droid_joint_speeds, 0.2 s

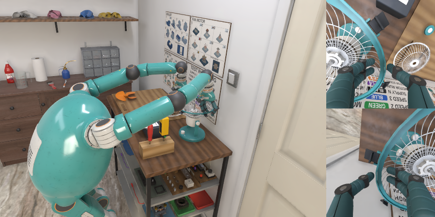R joints 127 39 -90 40 102 -87 -72, 705 -156 215, 21 -4 -98, -17 98 -8, 27, tips 0 -23 145, 12 21 147, -12 21 147. L joints 128 30 -82 45 -87 96 142, 663 70 216, 17 13 -98, -19 98 9, 26, tips 0 22 145, 12 -21 147, -12 -21 147. Torso joints 412. Base. Camera -149 -1028 821, 47 76 -44, 86 -51 3

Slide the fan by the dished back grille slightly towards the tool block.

[0.00, 0.00, 0.00, 0.00, 0.00, 0.00, 0.00, 0.85, 0.000, 0.011, 0.000, 0.000, -0.013, 0.000, 0.000, -0.012, 0.000, 0.00, 0.00, 0.00, 0.00, 0.00, 0.00, 0.00, 0.86, 0.000, -0.014, 0.000, 0.000, 0.015, 0.000, 0.000, 0.013, 0.000, 0.000, 0.000, 0.000, 0.00]
